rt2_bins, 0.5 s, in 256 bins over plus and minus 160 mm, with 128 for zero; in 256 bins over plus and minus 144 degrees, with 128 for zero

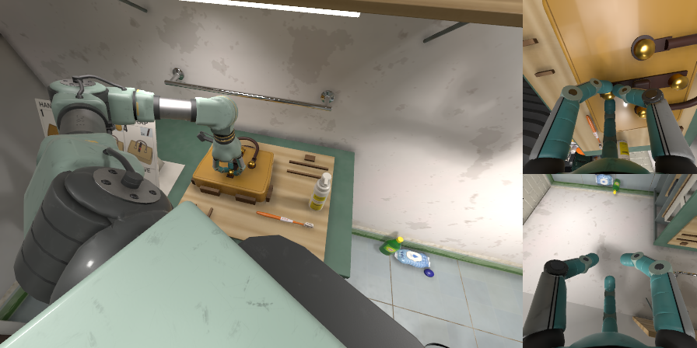R 478 -299 424, 60 13 -79, -4 99 13, 38, tips 0 -27 147, 23 13 146, -23 13 146. L 358 443 92, 0 0 -100, 70 71 0, 14, tips 0 13 144, 13 3 143, -17 -10 147. Base. Head 42 53. Camera 80 50 695, 44 40 -80, 67 -74 0

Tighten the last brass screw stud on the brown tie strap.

0 128 128 128 128 128 128 187 128 128 128 128 128 128 128 128 128 128 128 128 128 128 106 255 128 129 129 125 125 127 129 129 127 128 128 128 128 128
